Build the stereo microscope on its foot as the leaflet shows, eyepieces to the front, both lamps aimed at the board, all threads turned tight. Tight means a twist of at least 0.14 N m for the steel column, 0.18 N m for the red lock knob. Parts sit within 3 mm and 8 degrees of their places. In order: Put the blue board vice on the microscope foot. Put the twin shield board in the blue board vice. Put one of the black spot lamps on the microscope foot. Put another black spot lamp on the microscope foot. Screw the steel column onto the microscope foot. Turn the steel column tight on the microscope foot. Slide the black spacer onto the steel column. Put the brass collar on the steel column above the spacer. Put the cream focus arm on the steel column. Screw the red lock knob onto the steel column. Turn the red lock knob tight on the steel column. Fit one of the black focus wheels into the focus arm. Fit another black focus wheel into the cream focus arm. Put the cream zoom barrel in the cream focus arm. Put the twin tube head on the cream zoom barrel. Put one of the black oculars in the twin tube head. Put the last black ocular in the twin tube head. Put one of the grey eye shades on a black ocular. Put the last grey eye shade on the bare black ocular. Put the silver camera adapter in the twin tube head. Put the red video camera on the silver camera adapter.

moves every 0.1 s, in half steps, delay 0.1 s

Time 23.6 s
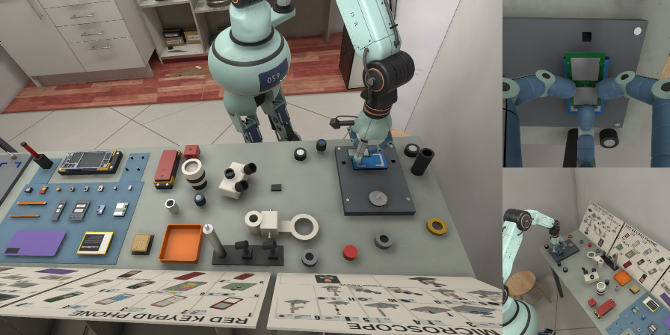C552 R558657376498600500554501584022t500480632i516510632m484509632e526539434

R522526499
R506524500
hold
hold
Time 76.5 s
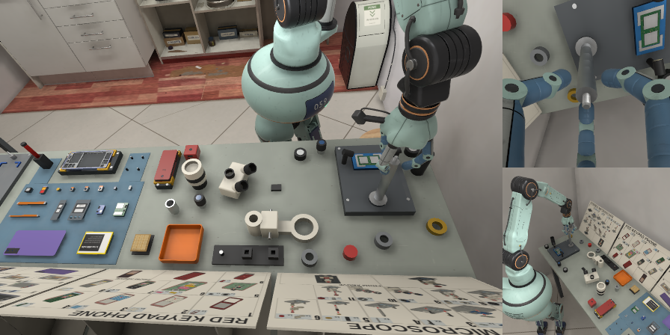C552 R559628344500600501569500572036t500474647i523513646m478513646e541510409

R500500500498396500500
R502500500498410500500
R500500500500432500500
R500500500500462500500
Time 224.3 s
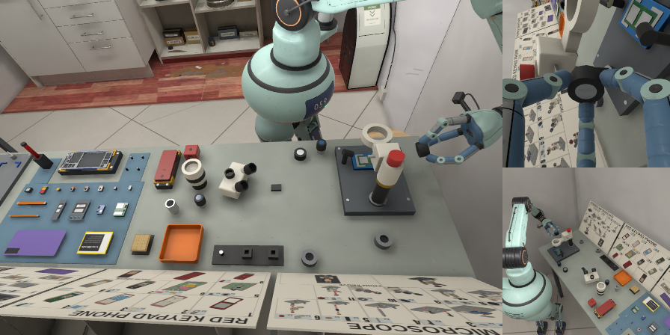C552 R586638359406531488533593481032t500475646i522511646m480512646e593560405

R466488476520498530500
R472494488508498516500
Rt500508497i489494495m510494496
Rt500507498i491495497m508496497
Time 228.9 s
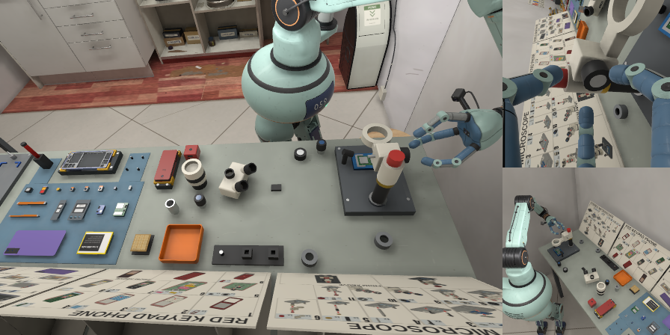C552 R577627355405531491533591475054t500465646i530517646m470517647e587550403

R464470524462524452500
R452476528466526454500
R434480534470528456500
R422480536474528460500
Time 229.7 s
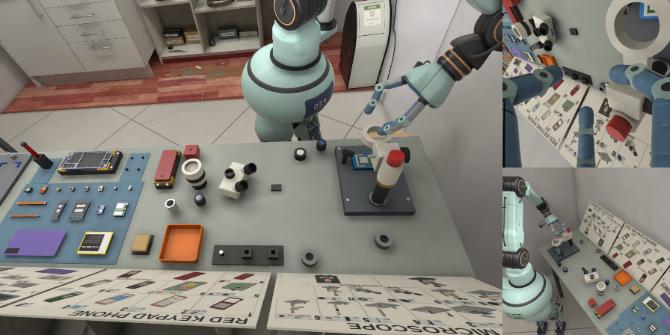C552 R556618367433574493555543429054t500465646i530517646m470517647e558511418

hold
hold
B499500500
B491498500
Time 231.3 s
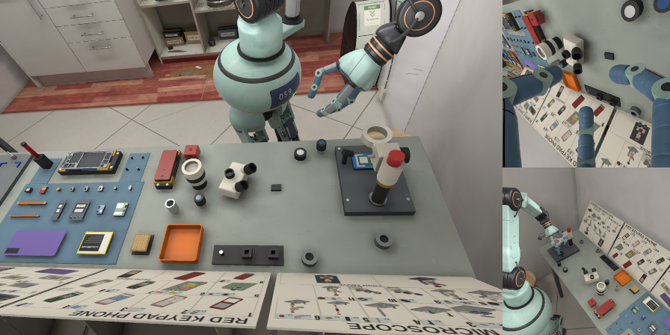C552 R527618385433574494554544428054t500465646i530517646m470517647e529510436

hold
hold
hold
R494502502494508490500
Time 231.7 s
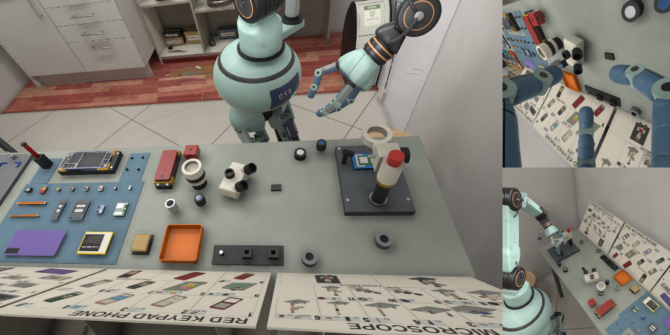C552 R527618385433574494554543428054t500465646i530517646m470517647e529510436

R486508506488516480500
R478532508482528468500
R472558510480540456500
R472568510480546452500
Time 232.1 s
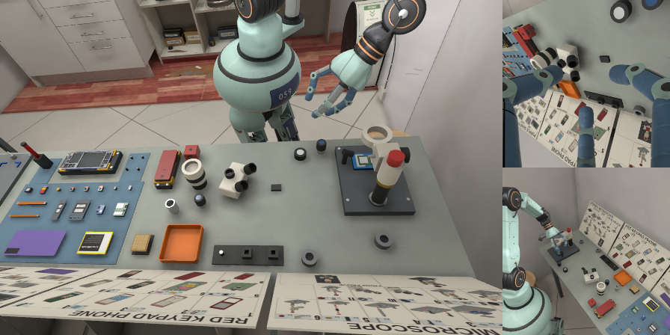C552 R525622386443582495550529418054t500465646i530517646m470517647e524508438

R470570510484548450500
R470568512488550450500
R470566512492552452500
R474576510496546458500
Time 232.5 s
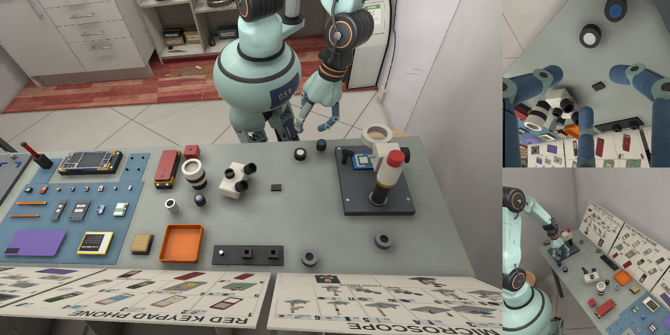C552 R519637389475597498522504402054t500465646i530517646m470517647e515505436

R478588508500538464500
R486580504500524478500
R494558500
R500532502
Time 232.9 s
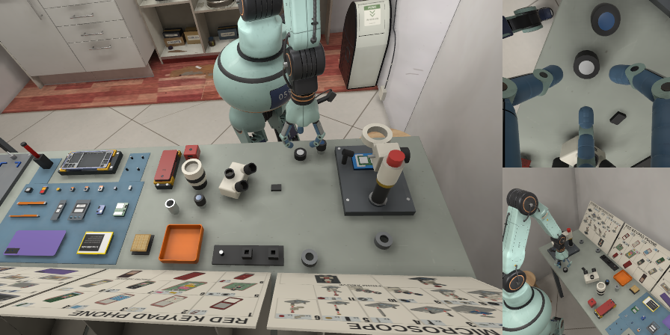C552 R515655391499600500493500400054t500465646i530517646m470517647e510511424

hold
hold
R500500500
hold
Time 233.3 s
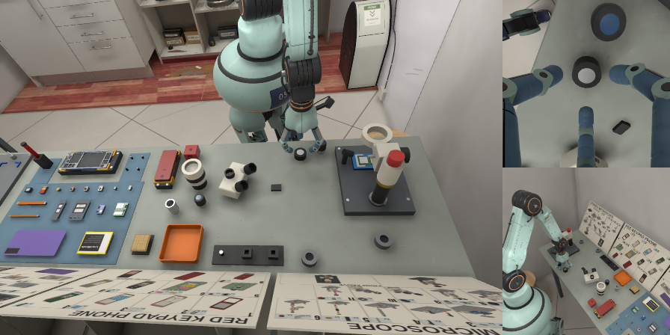C552 R515659391500600500493500400054t500465646i530517646m470517647e511514421

hold
R502500500
R502500498
R502500498
hold
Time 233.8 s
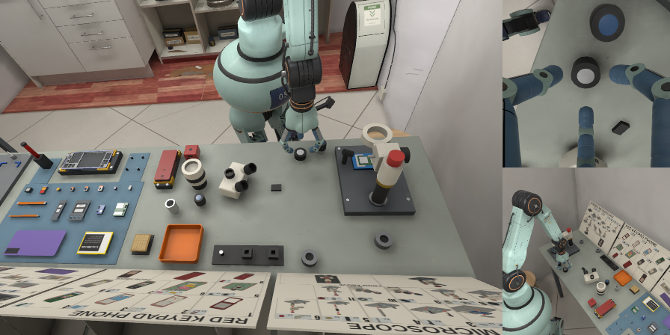C552 R515659391500600500493500400054t500465646i530517646m470517647e511514421

hold
R498512500500500498500
R498524502
R498532502
R500534500
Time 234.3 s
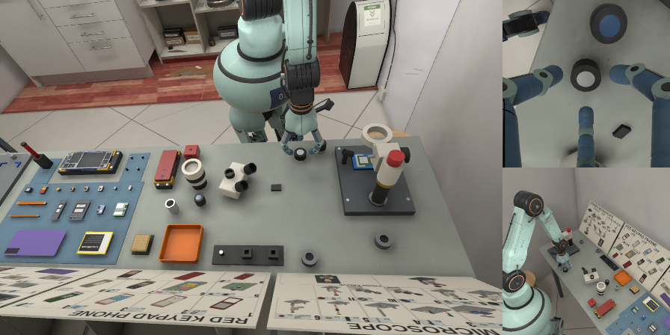C552 R515661391500600500493500400054t500465646i530517646m470517647e511516419

R500526500
R500516500
R500508500
hold
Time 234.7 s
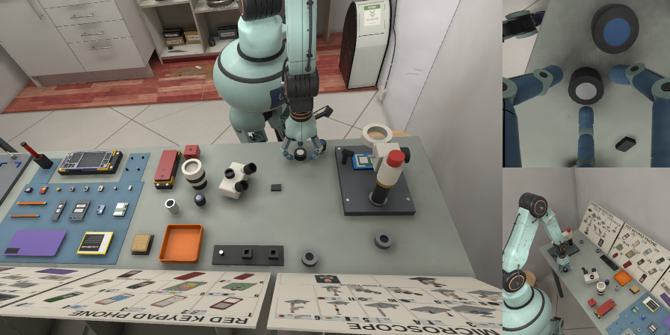C552 R515667391500600500493500400054t500465646i530517646m470517647e512520414

R500500500
hold
R500500500500502500500t500504500i496498500m504498500
hold
Rt500504500i496498500m504498500
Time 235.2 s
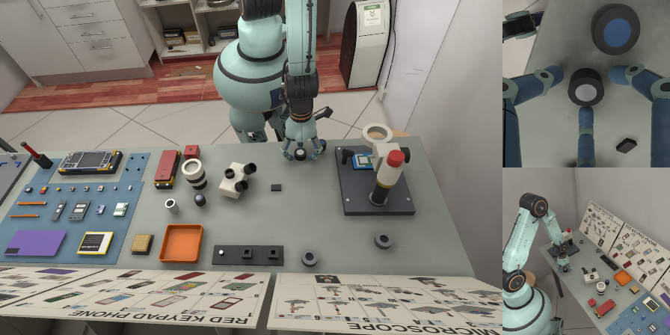C552 R515667391500600500492500400050t500467646i529516646m471516647e513520414

Rt500504500i496498500m504498500
Rt500504500i496498500m504498500
Rt500504500i496498500m504497500
Rt500504500i496498500m504497500
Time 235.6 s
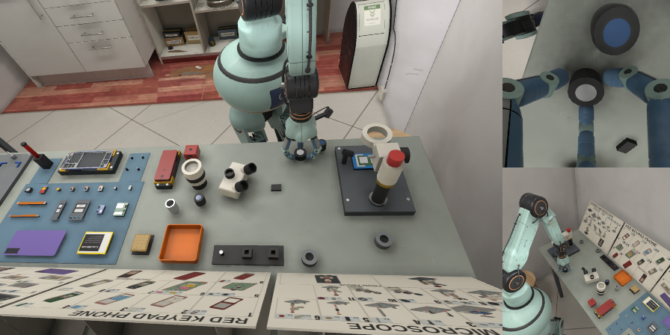C552 R515667391500600500492500400039t500472646i524514646m476514647e513520414

Rt500504500i496498500m504497500
Rt500499500i499499500m501500500
Rt500503499i495497498m506497498
Rt500508497i490494496m511494495
Rt500511496i486492494m514492493
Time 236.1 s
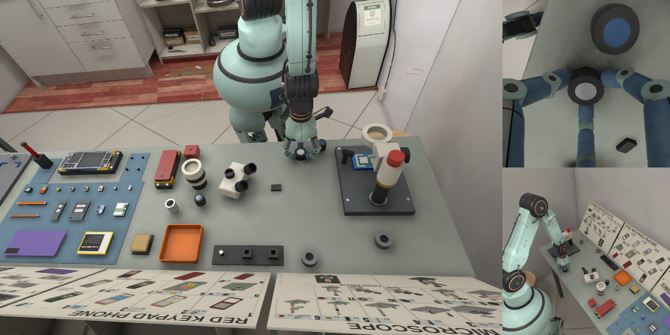C552 R515667391500600500492500400035t500473646i522513647m478512647e513520414

Ri487493494
hold
hold
R500476498500498498500
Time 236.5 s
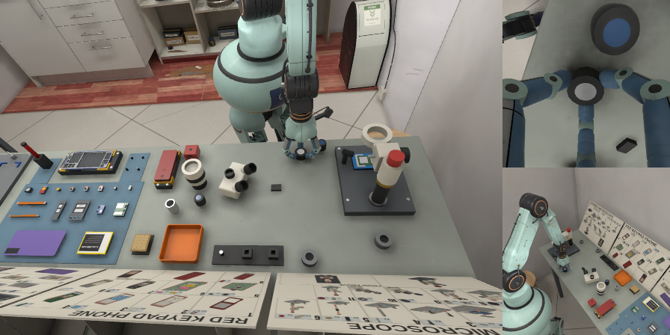C552 R515667391500600500492500400032t500475646i521511646m480512646e513520414

R502454494500498494500
R504452486500494484500
R508458474498490472500
R512458466498490466500
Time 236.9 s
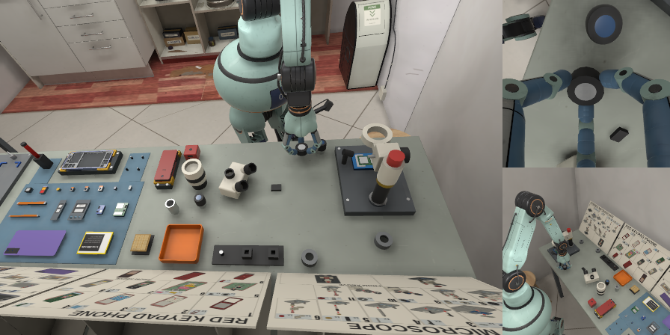C552 R516660389506600500495500400032t500475646i521511646m480512646e509515419

R516458460496486458500
R520458452492480444500
R522460448487478434500
R524464446483480432500
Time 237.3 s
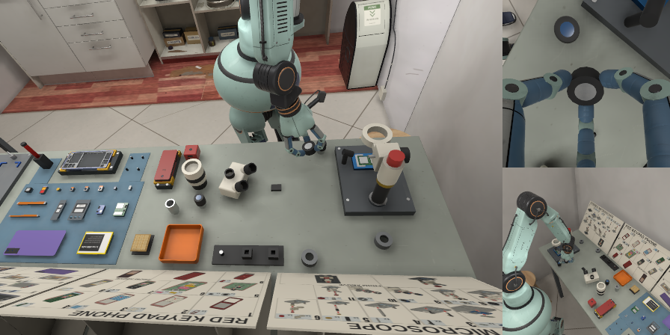C552 R520651381537593499505497400032t500475646i521511646m480512646e500514419

R524470450481482432500t500510496i487494494m512492494
R526472452479484430500
R528476454479486430500
R530480458477488432500
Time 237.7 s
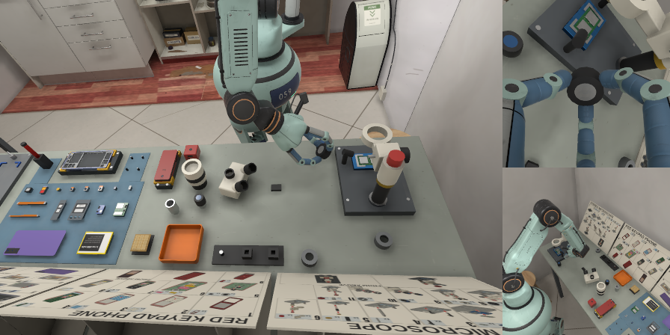C552 R527643369578563495512478403032t500475646i521512646m479511646e488524408

R534480458475492432500
R542480458475494432500
R546486468480496444500
R550494480488498464500
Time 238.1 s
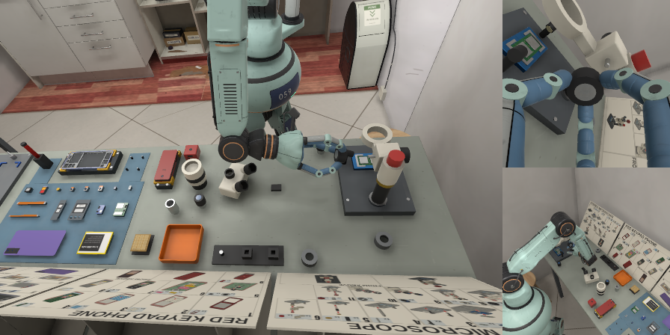C552 R535636359598518494502457410032t500475646i520512646m479511646e484544394

R538498492494500482500
R518500500498500492500
hold
hold
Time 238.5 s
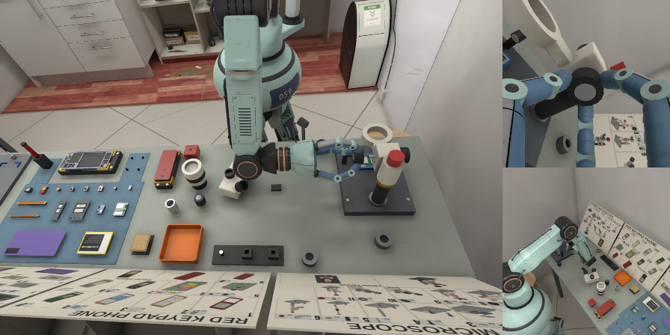C552 R542634356600500494495451413032t500475646i520512646m479511646e488553390

hold
hold
R506500496500500502500
R508500494500500506500
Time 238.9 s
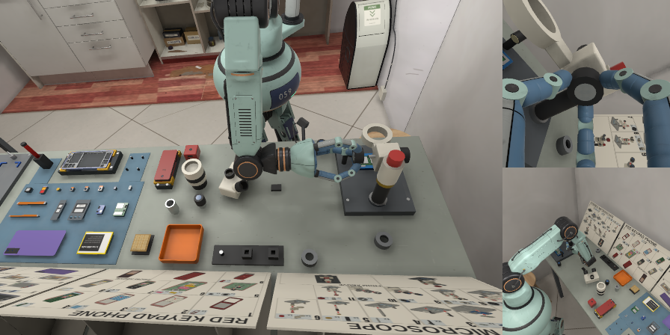C552 R542635356600500494495451413032t500475646i520512646m479511646e488553390

R510500496
R510500498
R510500498
R510500498i489494495
